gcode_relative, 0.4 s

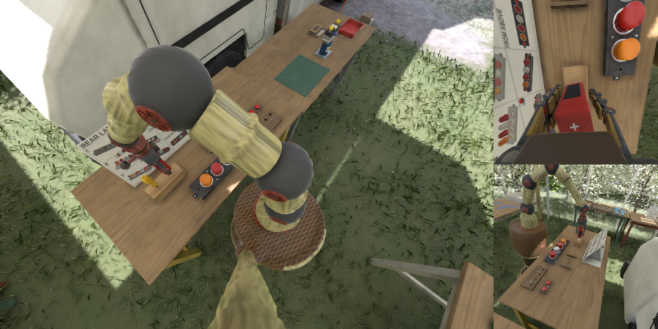R 494 281 150, -1 -1 -100, -98 -22 1, 58. Base. Camera 24 160 896, 31 -24 -92, -60 -80 0

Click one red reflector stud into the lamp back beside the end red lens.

G91 G1 X-0.4 Y-0.2 Z70.5
